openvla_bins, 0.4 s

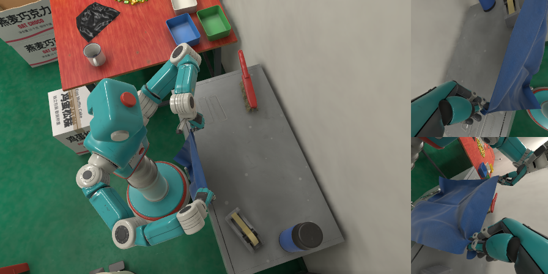R 4 198 933, 32 38 87, 9 -93 37, 0, tips 11 27 83, 15 34 83, 3 33 84, -8 29 81, -18 30 72. L -45 -26 1010, -35 34 87, -93 -20 -30, 0, tips 6 -37 80, 14 -30 82, 1 -37 87, -8 -28 80, -18 -30 72. Camera 1908, -5 -39 -92

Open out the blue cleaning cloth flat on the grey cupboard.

165 115 149 140 156 136 0 128 128 128 128 128 128 128 128 128 128 128 128 128 128 128 170 115 149 128 127 115 0 128 128 128 128 128 128 128 128 128 128 128 128 128 128 128
